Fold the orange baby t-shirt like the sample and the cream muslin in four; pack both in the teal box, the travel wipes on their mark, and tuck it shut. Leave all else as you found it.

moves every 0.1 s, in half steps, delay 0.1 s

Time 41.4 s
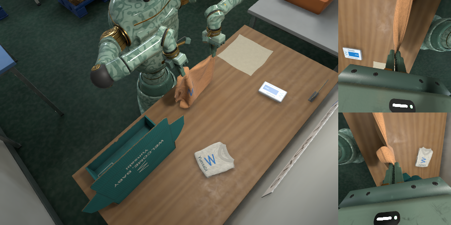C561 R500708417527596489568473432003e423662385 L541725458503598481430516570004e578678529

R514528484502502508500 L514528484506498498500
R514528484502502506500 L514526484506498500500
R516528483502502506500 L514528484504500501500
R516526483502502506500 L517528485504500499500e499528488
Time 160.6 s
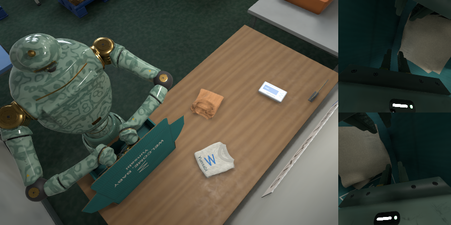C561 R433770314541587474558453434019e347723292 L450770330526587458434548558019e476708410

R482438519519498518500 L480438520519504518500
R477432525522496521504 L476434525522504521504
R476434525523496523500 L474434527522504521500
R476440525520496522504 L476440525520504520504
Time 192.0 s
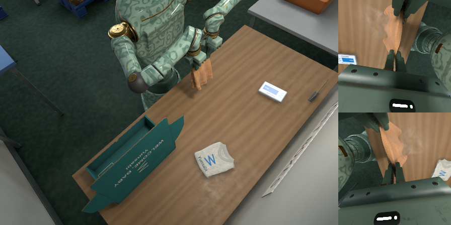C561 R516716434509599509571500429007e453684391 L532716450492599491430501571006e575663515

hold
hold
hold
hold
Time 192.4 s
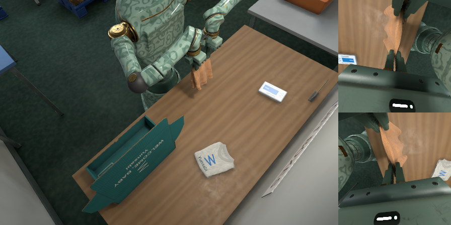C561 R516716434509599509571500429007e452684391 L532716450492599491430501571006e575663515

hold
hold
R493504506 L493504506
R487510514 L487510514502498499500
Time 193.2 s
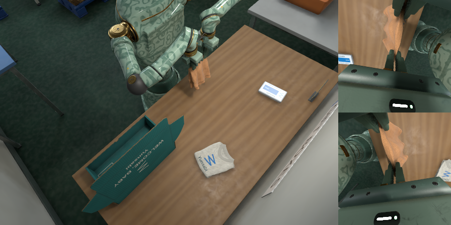C561 R512720438509599510571500429007e451688391 L528720454493599493429500571006e575663515

R461534539503500497500 L461532539505500497500
R463532539503500497500 L461532539505500497500
R466528536 L466530536505500497500
R469524533504500499500 L471524530503500497500
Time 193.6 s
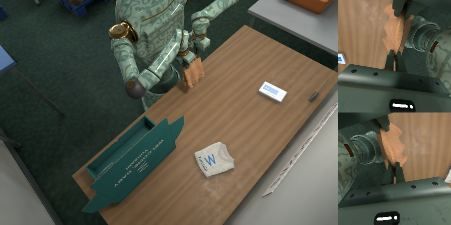C561 R504727446512599512570500429007e448693390 L519727462496600496429500571006e574663512

R477518525 L477518525503498497500
R484512517501498498500 L484512517
R490506509 L490506509
R497502503500500500500 L497502503
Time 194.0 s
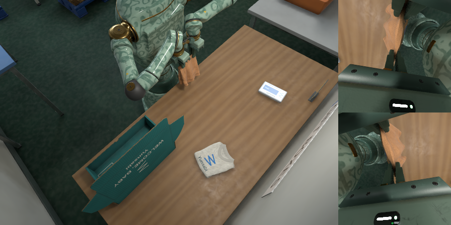C561 R499731451513598513571500429007e446696390 L514731467499600498429500570006e572662510

hold
hold
hold
hold
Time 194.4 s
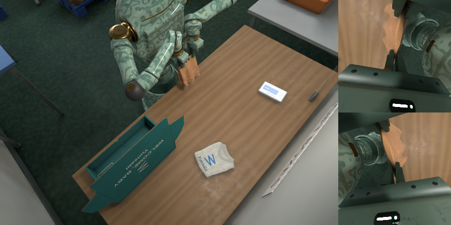C561 R498732451513598513571500429007e446697390 L514732467498600498429500570006e572662510

hold
B499499500
B497493500
B494484500
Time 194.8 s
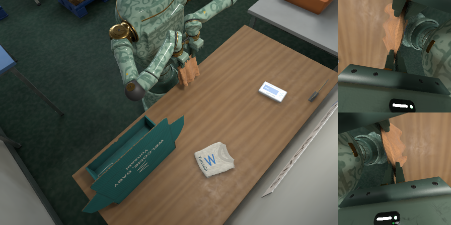C561 R498732451513598513571500429007e446697390 L514732467498600498429500570006e572662510

L496498499 B490475500
B487467500
B485462500
B484458500
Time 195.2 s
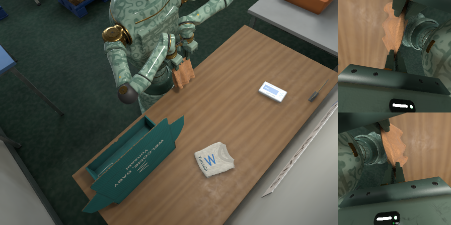C561 R489732447513598513571500429007e437696386 L504732463498600498429500570006e562662505

B483457500
B484458500
B485463500
B487468500
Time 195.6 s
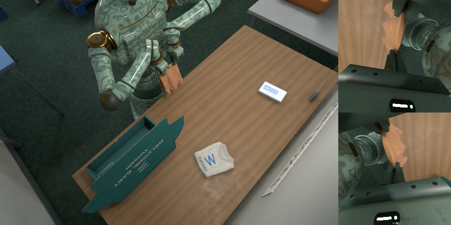C561 R471732439513598513571500429007e419697378 L486731455499600499429500570006e544662497

B490475500
B494484500
B498493500
B500494500
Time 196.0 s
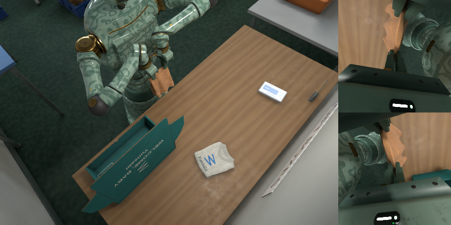C561 R459732434513598513571500429007e408697373 L475731450499600499429500570006e533662493

B500488500
B500479500
B500470500
B500461500
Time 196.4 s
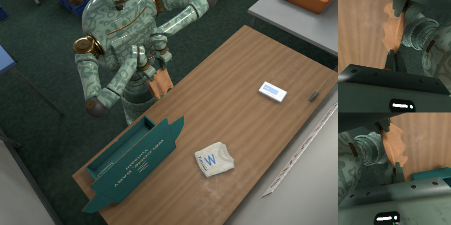C561 R457732431513598513571500429007e404697369 L472732447498600498429500570006e530662489

B500455500
B500451499
B500446499
B500444500
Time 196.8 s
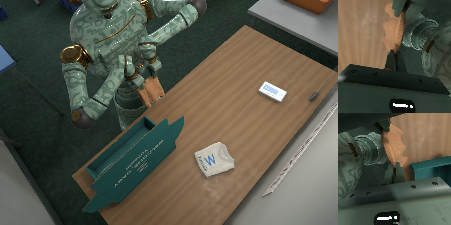C561 R443732418513598513570500429007e391697356 L459732433498600498429500570006e517662476

B500443500
B500444499
B500446499
B500449500
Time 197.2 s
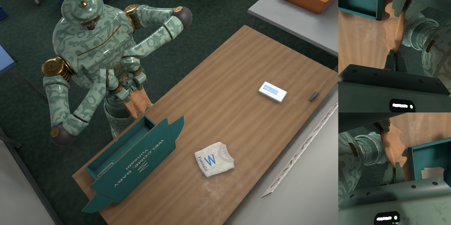C561 R426732400513598513570500429007e374697339 L442732416498600498429500571006e500662458

B500456500
B500462500
B500470500
B500478500
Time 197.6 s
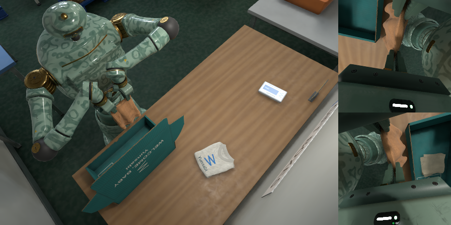C561 R412732386513598513570500429007e360697324 L427732401499600499429500571006e486662444

B500487499
hold
hold
hold
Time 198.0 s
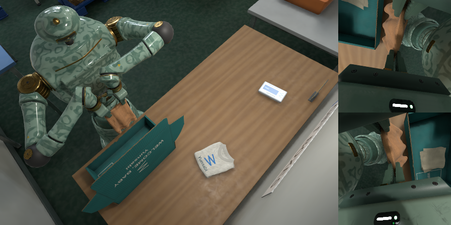C561 R407732381513598513570500429007e355697320 L423732397499600499429500571006e481662439

hold
hold
hold
hold
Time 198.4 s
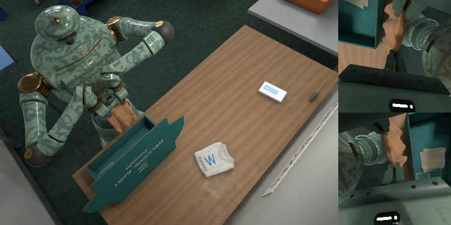C561 R407732381513598513570500429007e355697320 L423732397498600498429500571006e481662439

hold
hold
hold
hold
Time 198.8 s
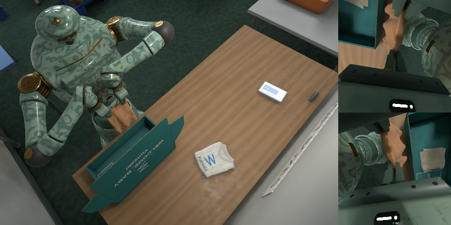C561 R407732381513598513570500429007e355697320 L423732397498600498429500571006e481662439

hold
hold
hold
hold
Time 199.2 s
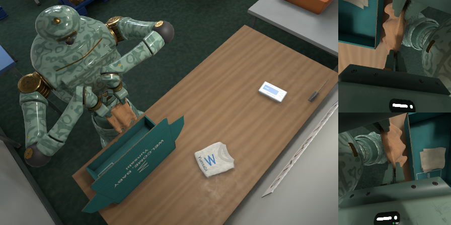C561 R407732381513598513570500429007e355697320 L423732397498600498429500571006e481662439

hold
hold
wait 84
R505500497 L505500497
R510502491 L510502491
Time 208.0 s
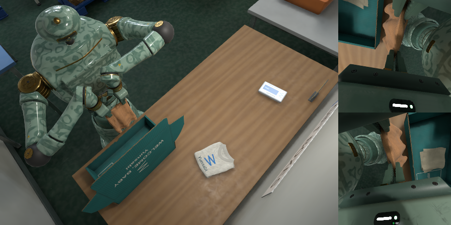C561 R408732381513598513570500429007e355697320 L423732397498600498429500571006e481662439

R517506485 L519506485
R524508479 L524510481501500498500
R528510474 L529512476
R532512471 L532514473501500498500
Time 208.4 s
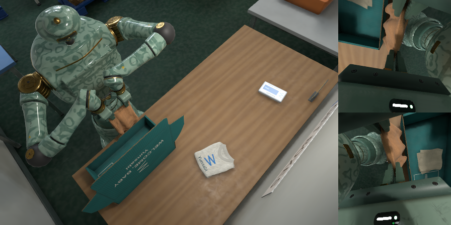C561 R412733378513598513570500429007e355698320 L428733393499600499429500571006e482664440

R532514471499500498500 L534514472501500498500
R532516471 L534514470501500498500
R532516471e506526507 L532516471
R532516471 L532518471
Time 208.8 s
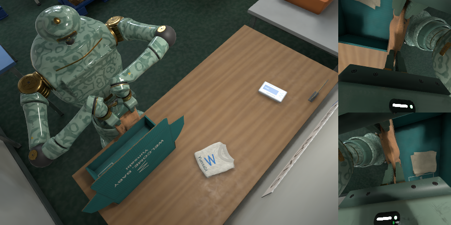C561 R419737371514598514570500429007e356702321 L435737387500600501430500571006e483668439

R532520471 L532520473
R530520472 L530520473
R530522472 L530522473
R528522472 L530522472
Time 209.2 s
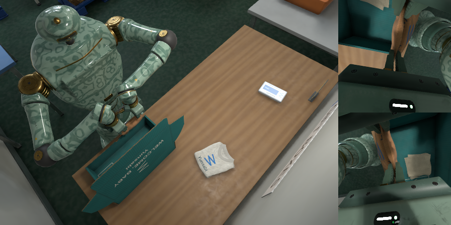C561 R426741365514598514570500429007e357706322 L442741381500600501430500571006e484673438

R528524472 L528524472
R528524474 L528524472497500497500
R526526474497500497500 L526526474
R526528473495500495500 L526528474495500497500
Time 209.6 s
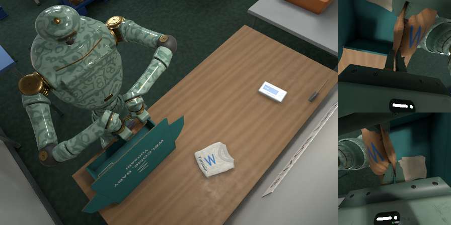C561 R433747359514598514570500429007e359711324 L448747375501600500430501571006e483678436

R526530474495500495500e505530513 L526530474495500497500
R526530474497502495500e508530514 L526530474495500495500
R524530475495502495500e505528513 L526530474494500493500
R524530475492502494500 L526530474494500493500
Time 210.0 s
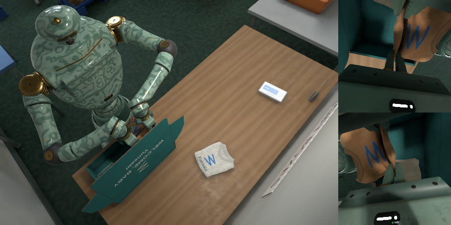C561 R439754353517598511570496428007e361716327 L454753369504600497430505571006e483684435

R524530475492502492500 L524532475492500492500
R524532475492502492500 L523532477492498492500
R521530478492502492500 L522528480492498492500
R516526483492502492500 L518526483492500492500
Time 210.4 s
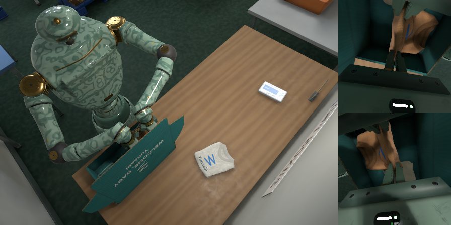C561 R444761348522597505568488428007e362722330 L460761364509599493430512570006e482689433

R511520487 L513520486
R508512490497500495500 L510514491495500497500
R505506495497500497500
L500500500
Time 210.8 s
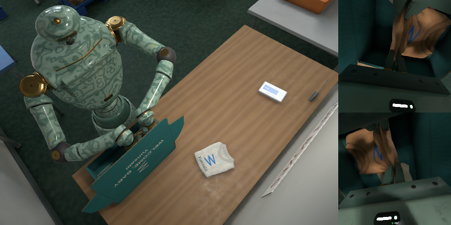C561 R447765345526597502567483428007e362725331 L463765361512599489431517570006e481693433

L498498501499500498500
hold
hold
hold
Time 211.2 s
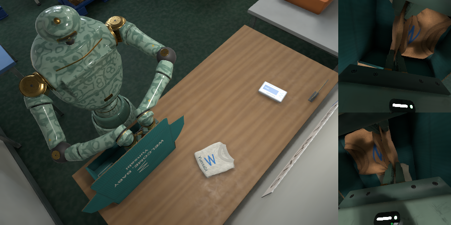C561 R447765345526597501567483428007e362725332 L462765361513598488431517570006e481693432

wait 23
R501502498498500499500 L504502499499500498500
R505506495497502497500 L507506494497500497500
R510510491495502495500 L512510491495500495500
R513514488492502494500 L515514488492500492500
R515518488491502490500 L517518485491500490500
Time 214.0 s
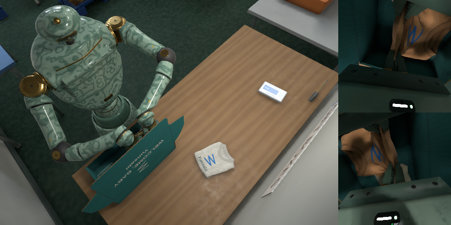C561 R448766344528596499566480428007e362726332 L464766360515598486431520570006e481694432

R517520485489502488500 L517520485489500488500
R516518483489502488500 L516520483487500489500
R517520485489504488500 L517520485487500489500
R516520483487504489500 L517520485488500487500
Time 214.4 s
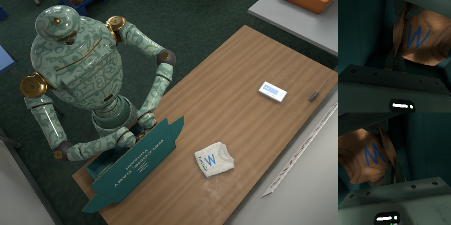C561 R452770341535593492563470428007e361729334 L468770356522595479433531568006e481697432

R512518484487504489500 L515518486488500487500
R512514489489502488500 L512514489489500488500
R510512491489502490500 L510512491489500490500
R507510494492502492500 L507508494492500494500
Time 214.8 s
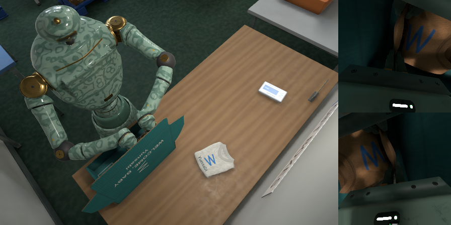C561 R455774338542589483558459430007e360733336 L471775353531591471437542565006e480700432

R503506495495502495500 L505506497495500495500
R501502498497500497500
hold
hold
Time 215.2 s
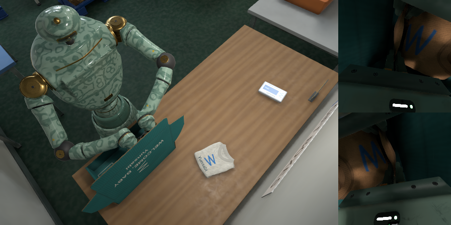C561 R456776337545587479556454431007e359734337 L472776352534588467438547563006e480702432

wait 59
R498502501 L499502502
R497504503 L497504503
R495504505 L493504506
R492502508 L492502510
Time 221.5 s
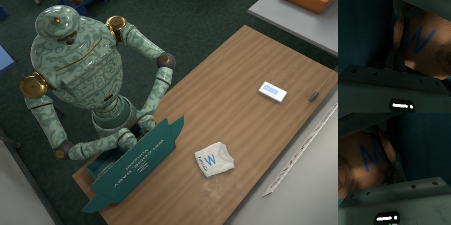C561 R456776337546586479556454431007e359734337 L472776353534588467438547563006e480702433

R488502511 L490502511
R488502511 L490500511
R490502509 L490500511
R492500508 L492500510
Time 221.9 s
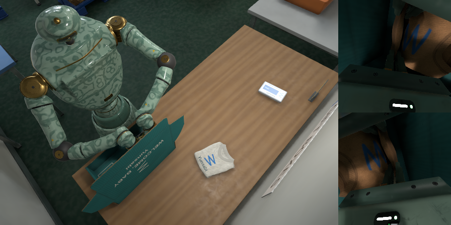C561 R454776339546586479556454431007e357735337 L470777355534588467438547563006e480702433

R492500508 L494500508
L497500505
R497500503
L499500502
